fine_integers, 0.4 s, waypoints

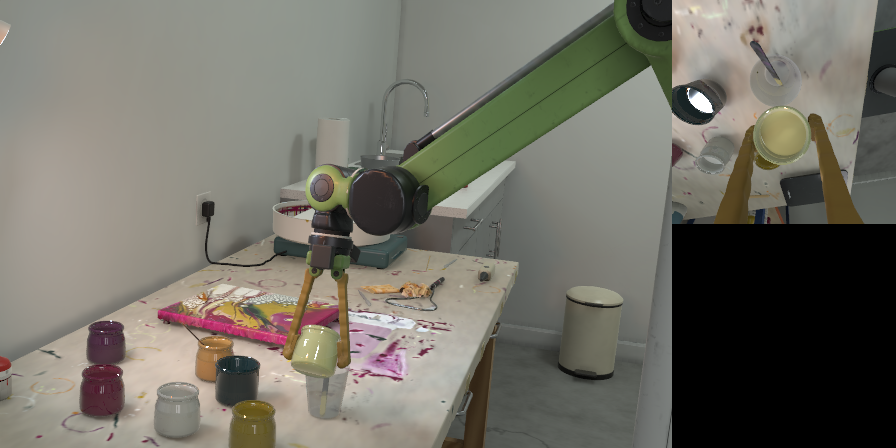R 204 689 119, -21 0 -98, 2 -100 0, 70. Camera -985 313 574, 94 28 -19, 30 -95 6
20408,68935,11892,-31224,-356,3336,7007

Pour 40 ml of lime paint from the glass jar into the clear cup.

20292,68978,11680,-31126,-363,4305,5455
